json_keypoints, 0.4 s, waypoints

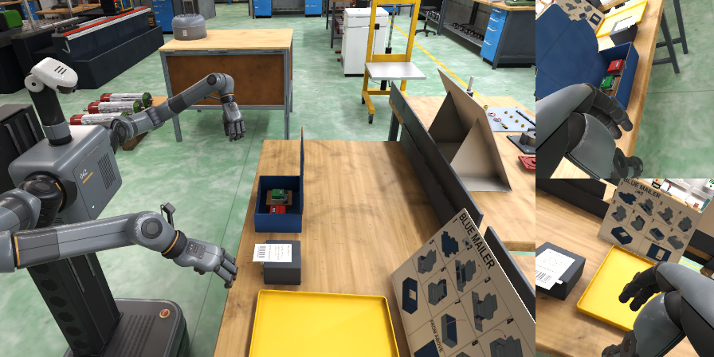R 547 -295 179, 8 23 -97, 99 -12 5, 58, tips 17 9 123, 27 84 125, 6 84 125, -16 84 121. L 468 463 193, -12 0 -99, -59 80 8, 34, tips 17 -22 124, 26 -72 125, 6 -72 125, -15 -73 121. Base. Camera 740 -913 843, -7 84 -53, 100 6 -4
{"right": {"points": [537.7, -323.0, 295.7, 508.4, -290.1, 177.4, 586.0, -299.6, 181.4], "thumb": [17.2, 9.1, 123.5], "index": [26.9, 83.6, 124.6], "middle": [5.6, 84.0, 124.8], "ring": [-15.9, 83.7, 121.3]}, "left": {"points": [482.6, 463.1, 312.3, 451.8, 485.1, 195.3, 483.9, 441.7, 191.2], "thumb": [17.1, -21.6, 123.7], "index": [25.8, -72.1, 124.6], "middle": [5.6, -72.4, 124.6], "ring": [-14.9, -72.7, 120.6]}, "base": [0.0, 0.0, 0.000]}

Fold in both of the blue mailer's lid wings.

{"right": {"points": [561.6, -296.6, 295.4, 546.8, -253.1, 180.8, 603.7, -262.7, 184.4], "thumb": [17.2, 18.7, 123.5], "index": [26.3, 75.6, 124.6], "middle": [5.6, 76.5, 124.9], "ring": [-14.9, 74.6, 121.3]}, "left": {"points": [515.8, 477.8, 313.3, 481.6, 485.8, 195.3, 519.6, 446.7, 194.3], "thumb": [17.2, -21.4, 123.7], "index": [25.9, -72.5, 124.8], "middle": [5.6, -72.5, 124.7], "ring": [-15.2, -72.6, 120.7]}}
